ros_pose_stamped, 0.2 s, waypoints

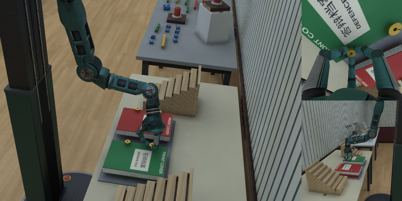R 430 -43 817, 0 1 -100, -45 89 1, 19, tips 0 -19 152, 15 9 151, -15 9 151. Base. Camera 556 -1265 1900, -10 82 -57, 99 16 6
pose: {position: {x: 0.4297, y: -0.0426, z: 0.8172}, orientation: {x: -0.232, y: 0.973, z: 0.004, w: 0.001}}
gripper: {position: 0.0194}
thumb: {thumb_x: 0.0000, thumb_y: -0.0190, thumb_z: 0.1521}
index: {index_x: 0.0153, index_y: 0.0088, index_z: 0.1507}
middle: {middle_x: -0.0150, middle_y: 0.0087, middle_z: 0.1512}
base: {forward: 0.0000, left: 0.0000, turn_left: 0.000}

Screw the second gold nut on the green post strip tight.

pose: {position: {x: 0.4297, y: -0.0427, z: 0.8183}, orientation: {x: 0.032, y: 0.999, z: 0.004, w: -0.001}}
gripper: {position: 0.0044}
thumb: {thumb_x: 0.0000, thumb_y: -0.0085, thumb_z: 0.1471}
index: {index_x: 0.0049, index_y: 0.0029, index_z: 0.1458}
middle: {middle_x: -0.0035, middle_y: 0.0022, middle_z: 0.1453}
